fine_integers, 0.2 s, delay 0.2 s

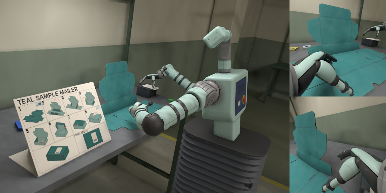R 632 -197 905, -14 75 -65, 98 18 0, 81, tips 13 -10 103, 18 87 105, 4 89 105. L 463 159 830, 1 -74 -67, -99 7 -10, 60, tips 13 10 103, 13 -88 104, 5 -37 63. Base. Camera -279 1414 1441, 47 -82 -32, -84 -53 14
63158,-19722,90497,-15202,-18307,-7055,8060,1268,-1031,10310,1781,8748,10480,386,8927,10533,46321,15895,82978,16461,-18370,8333,5959,1259,1002,10339,1277,-8751,10434,488,-3683,6257,0,0,0

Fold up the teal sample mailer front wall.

61225,-19431,89848,-15127,-20749,-5307,6493,1267,-58,10468,1777,7575,10503,386,7630,10532,45356,14070,83195,16347,-21037,7119,4374,1265,-112,10007,1276,-7453,9647,483,-3612,6263,-22,-11,1
